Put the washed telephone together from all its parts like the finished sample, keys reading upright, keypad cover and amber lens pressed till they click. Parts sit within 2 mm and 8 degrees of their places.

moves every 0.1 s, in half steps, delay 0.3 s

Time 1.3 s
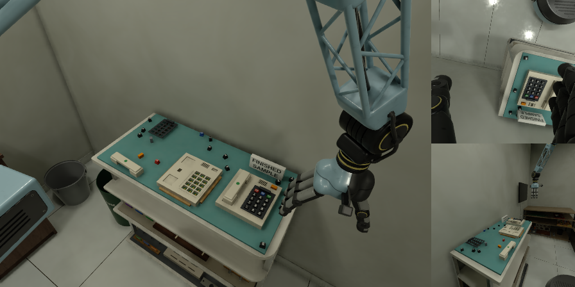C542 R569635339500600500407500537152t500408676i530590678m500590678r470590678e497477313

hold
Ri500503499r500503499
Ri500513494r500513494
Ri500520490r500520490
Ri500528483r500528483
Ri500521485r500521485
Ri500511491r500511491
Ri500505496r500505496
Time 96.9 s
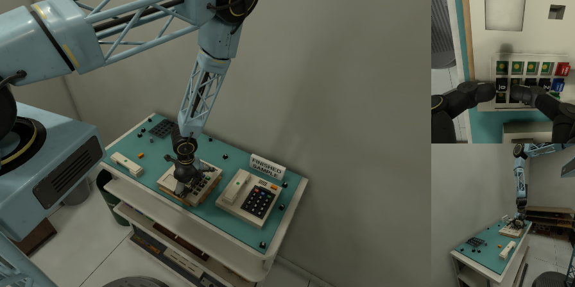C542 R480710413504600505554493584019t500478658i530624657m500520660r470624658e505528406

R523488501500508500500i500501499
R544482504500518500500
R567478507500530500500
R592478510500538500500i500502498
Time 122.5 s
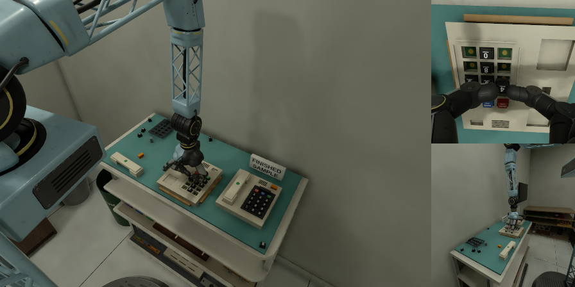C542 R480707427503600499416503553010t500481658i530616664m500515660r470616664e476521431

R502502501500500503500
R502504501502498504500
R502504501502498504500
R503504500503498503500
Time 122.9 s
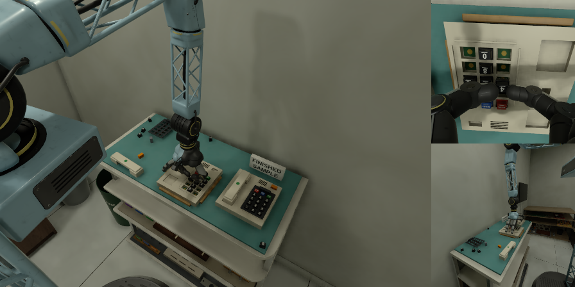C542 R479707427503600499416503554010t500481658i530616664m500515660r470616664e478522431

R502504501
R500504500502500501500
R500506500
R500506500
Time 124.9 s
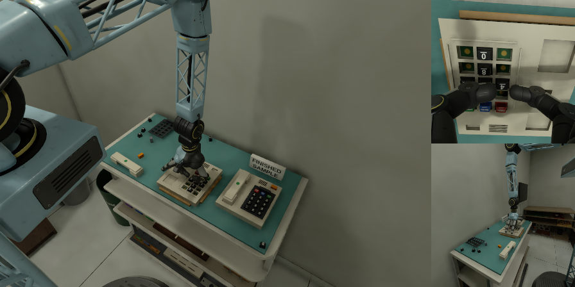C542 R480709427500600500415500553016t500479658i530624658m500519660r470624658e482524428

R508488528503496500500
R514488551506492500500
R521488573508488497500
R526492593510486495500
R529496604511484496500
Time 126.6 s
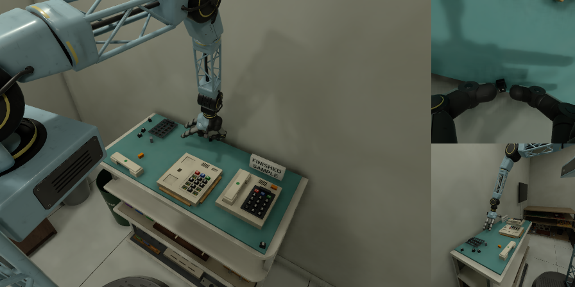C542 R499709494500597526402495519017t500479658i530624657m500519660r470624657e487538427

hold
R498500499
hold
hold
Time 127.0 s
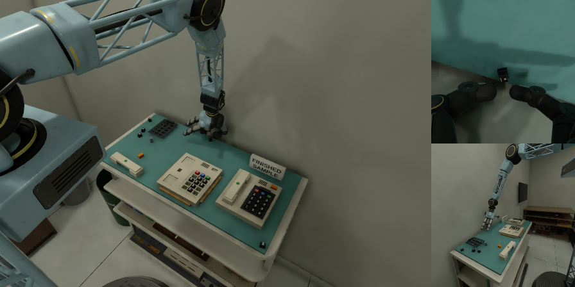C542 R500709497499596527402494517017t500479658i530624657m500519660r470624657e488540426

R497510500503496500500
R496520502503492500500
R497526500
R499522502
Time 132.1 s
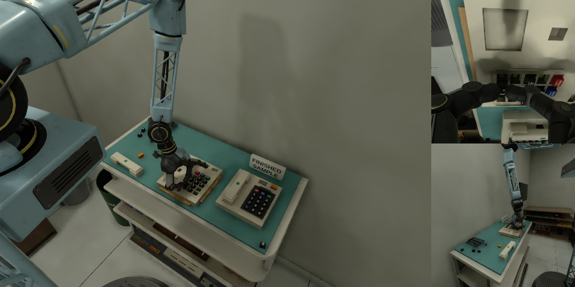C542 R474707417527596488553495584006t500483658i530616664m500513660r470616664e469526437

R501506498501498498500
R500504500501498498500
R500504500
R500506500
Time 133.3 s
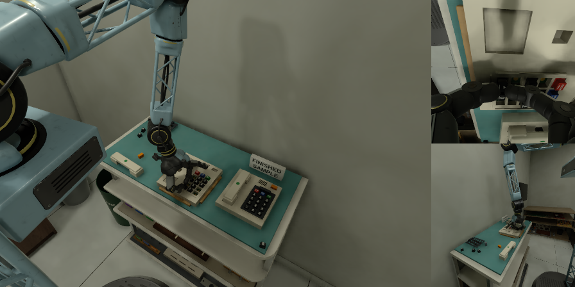C542 R474709417528595490552494585006t500483658i530616664m500513660r470616664e470529437

R498492499
hold
hold
hold
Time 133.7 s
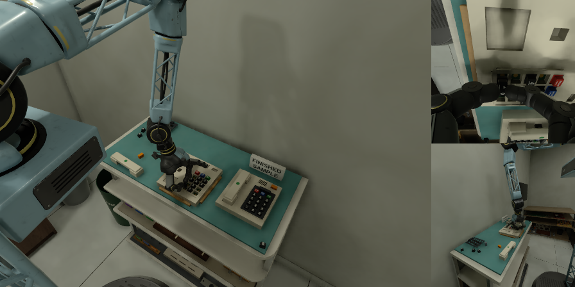C542 R474707417528595490552494585006t500483658i530616664m500513660r470616664e469526437

R504500498505500512500e542492473
R507498498512500523500e578486446
R511498496516500527500e600488425
R508498497516500527500e608492414
R507498498518500528500e613494402
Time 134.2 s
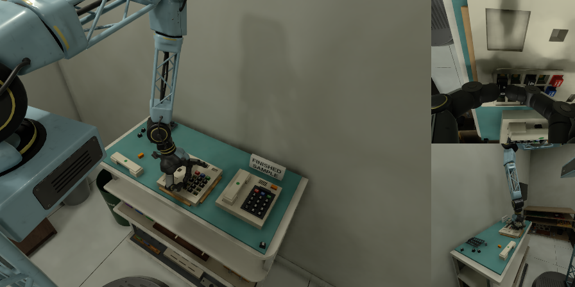C542 R474707417523597492552495585006t500483658i530616664m500513660r470616664e477525432

R507498498516500527500
R507502495510500519500
R503504500
hold
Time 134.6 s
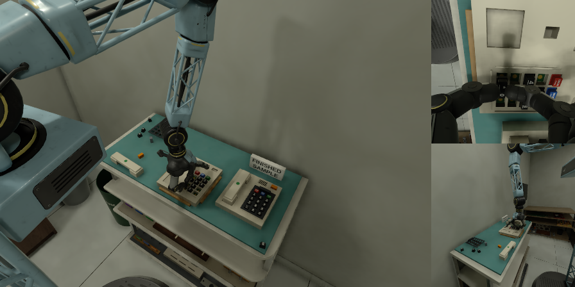C542 R475707416504600503553495585006t500483658i530616664m500513660r470616664e497524415

hold
hold
hold
hold
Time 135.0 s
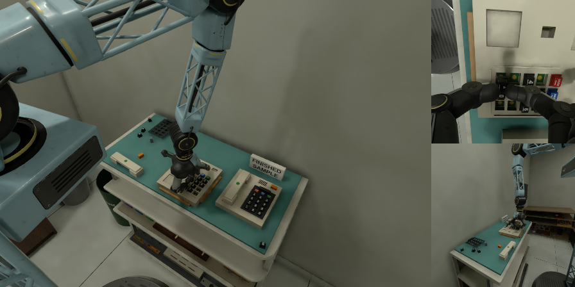C542 R475707417499600506553496585006t500483658i530616664m500513660r470616664e501524411

hold
hold
R500504500
R497506500501500498500
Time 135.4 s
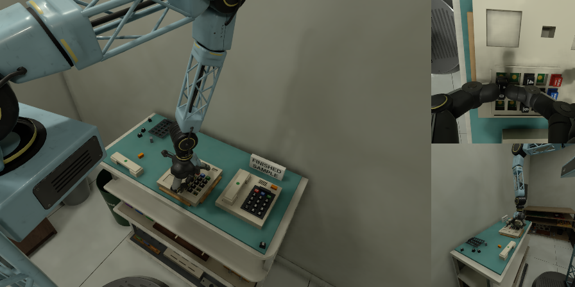C542 R475707416499600506553496585006t500483658i530616664m500513660r470616664e501524410

R497506500
R497504500
R500504500
R500504500
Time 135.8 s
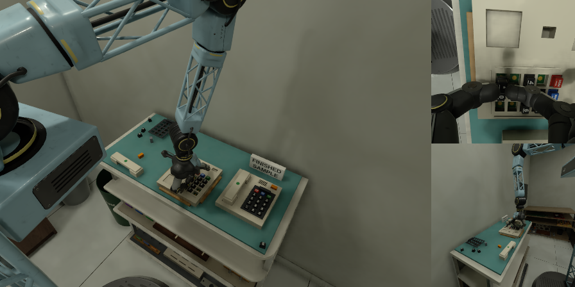C542 R475708416499600506553495584006t500483658i530616664m500513660r470616664e501526410

R500506500
R500506500
hold
hold
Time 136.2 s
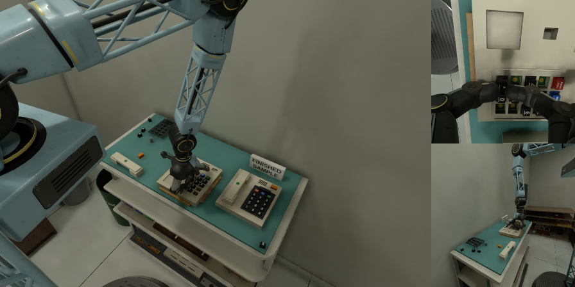C542 R475709416499600507553495584006t500483658i530616664m500513660r470616664e501527411

hold
Rt500501500m500499500
Rt500501500m500499500
Rt500499500m500501500
hold
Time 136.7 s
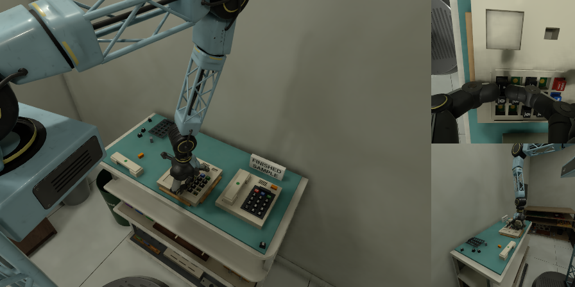C542 R475710416499600507553495584006t500483658i530616664m500513660r470616664e501527411

Rt500498500m500502500
Rt500497500i500504497m500504500r500504497
Rt500498500i500506495r500506495
Ri500506495r500506495
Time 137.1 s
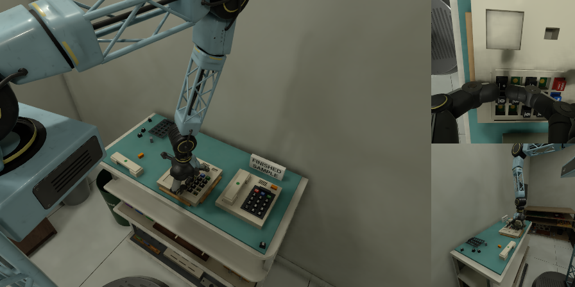C542 R475710416499600507553495584007t500483658i530616664m500513660r470616664e501527411

Ri500505496r500505496
hold
hold
R500498500
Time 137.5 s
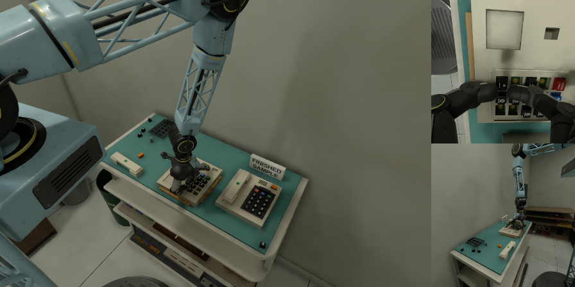C542 R475710416499600507553495584012t500481658i530623658m500517660r470623658e501527411

R495494506502496501500
R487488515502492501500
R476486532500486500500
R460486553498478499500
R445490574498470499500
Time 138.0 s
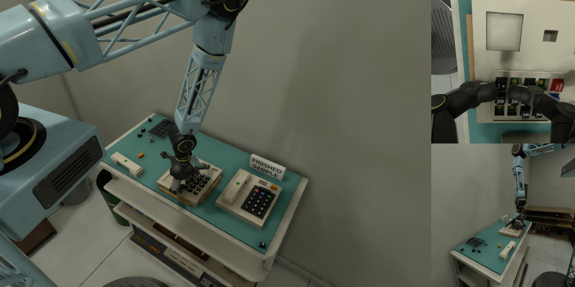C542 R473709418498600507551495586013t500481658i530624657m500517660r470624657e501526411

R434496586500466497500
R431500593500462497500
R429500595498460499500
R427500598500460500500
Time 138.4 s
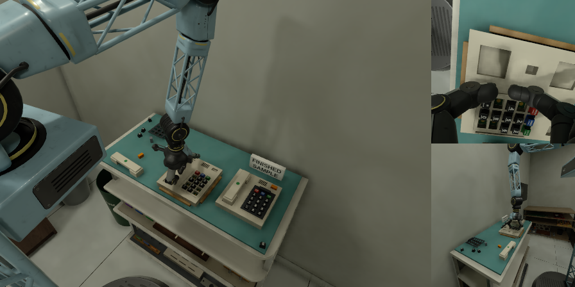C542 R463707432498600506533495594013t500481658i530624657m500517660r470624657e484523426

R427502598501460498500
R426502600501458498500
R423502603501456498500
R422502604500456497500
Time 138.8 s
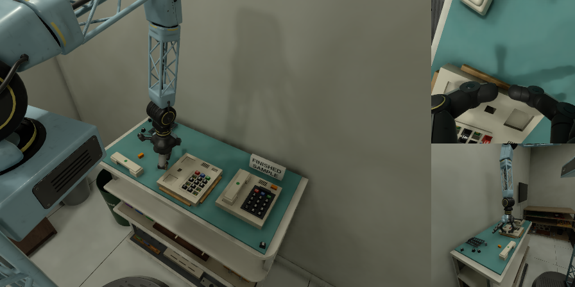C542 R448707452497600505504495600013t500481658i530624657m500517660r470624657e459522442

R420502606501456498500
R420502606501456498500
R422502604503458497500e398524521
R424502601503458497500e405526516
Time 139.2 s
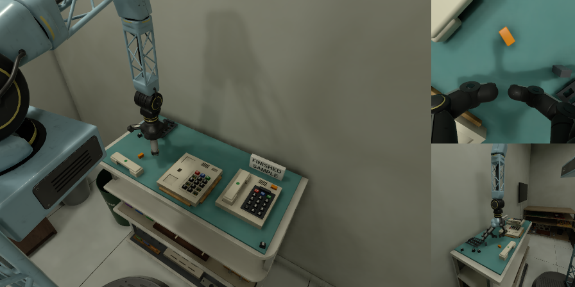C542 R432708474496600504472495596013t500481658i530624657m500517660r470624657e434524450

R431502591503462500500e427530511
R445504577503468500500e447528507
R463506553501478498500e469526505
R474504533501486498500e483520504
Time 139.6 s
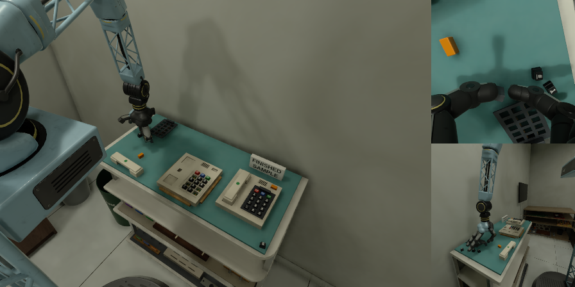C542 R416708495496600504444495583013t500481658i530624657m500517660r470624657e415529454

R489502517e494506500
R496502505502498501500e499506502
hold
R500500500
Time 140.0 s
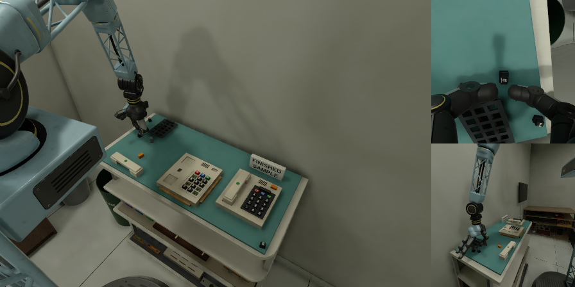C542 R410709503497600504435495576013t500481658i530624657m500517660r470624657e409533455

hold
hold
R500510497500498500500
R498522496501494498500
R497526497
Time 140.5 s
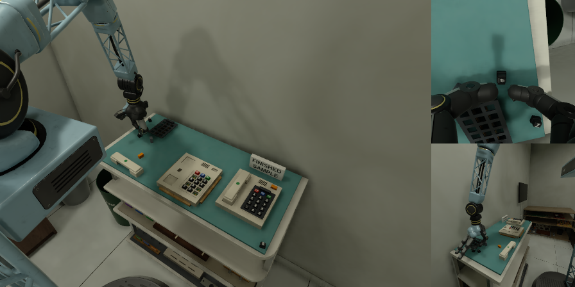C542 R410709504496600504435495576013t500481658i530624657m500517660r470624657e410533455

R499522502
R500516500
R501510498
hold
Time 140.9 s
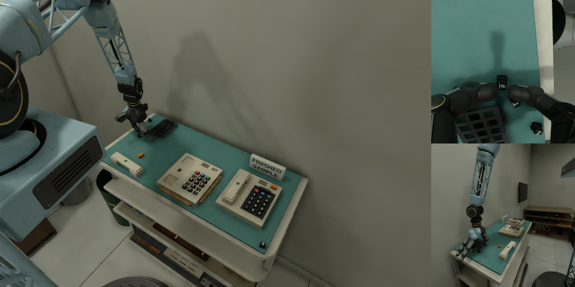C542 R409714503497600504433495574013t500481658i530624657m500517660r470624657e409538455

hold
hold
Rt500504500m500496500
Rt500505500m500495500
Rt500505500m500495500
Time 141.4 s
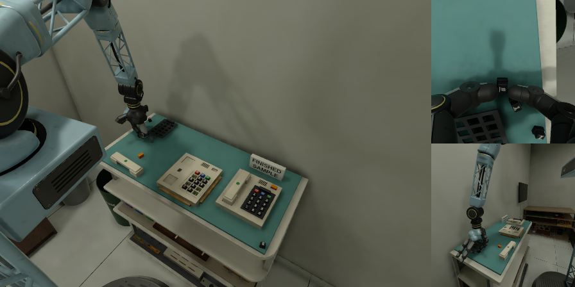C542 R409715503497600504433495574013t500481658i530624657m500517660r470624657e409539455

Rt500504500m500495500
Rt500500499i500499501m500498498r500499501
Ri500497503m500498498r500496503
Ri500496503r500495504
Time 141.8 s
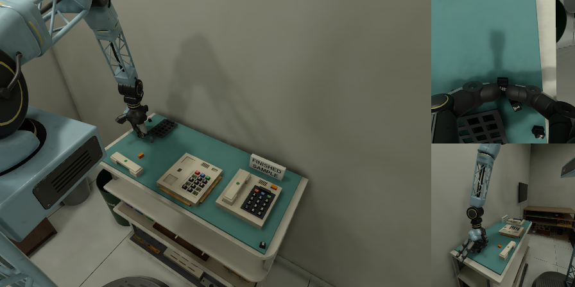C542 R409715503497600504433495574006t500484658i530624657m500513661r470624657e409539455

Rr500495504
Ri500498502r500496503
Ri500496503r500496503
hold
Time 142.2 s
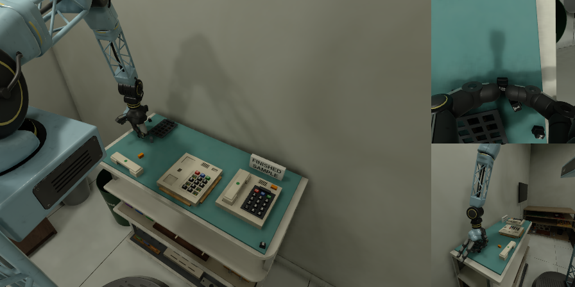C542 R409715503497600504433495574006t500484658i530620661m500513660r470620661e409539455

hold
R501498498
R508492491500504500500
R516482482502508501500
R531474464502514501500
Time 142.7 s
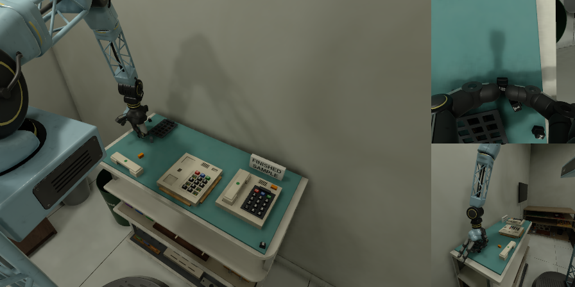C542 R409715503497600504433495574006t500484658i530616664m500513660r470616664e409539455

R547468442500522500500
R562466424498530499500i500499501m500499500r500499501
R572470409497536500500
R582478401499540502500
